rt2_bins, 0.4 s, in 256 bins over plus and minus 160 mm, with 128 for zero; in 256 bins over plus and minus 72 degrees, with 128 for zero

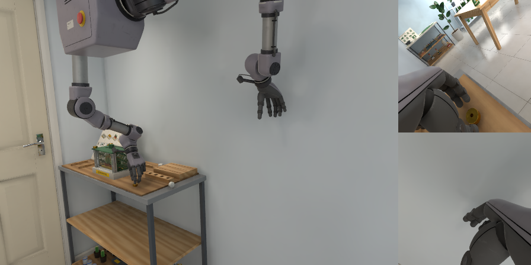R 487 -387 366, 0 0 -100, 100 0 0, 96, tips 15 -12 123, 26 105 124, 5 106 125, -16 106 122, -40 102 103. L 227 209 45, -1 0 -100, 25 97 0, 38, tips 15 -20 124, 23 -73 125, 5 -74 125, -11 -40 66, -27 -37 59. Base. Camera -472 -864 453, 74 66 -14, 66 -75 -4

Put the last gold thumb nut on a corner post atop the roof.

0 128 128 128 128 128 128 0 128 128 128 128 128 128 128 128 128 128 128 128 128 128 128 128 126 113 128 128 128 154 128 128 128 128 128 128 128 128 128 128 128 128 128 128 128 128 128 128
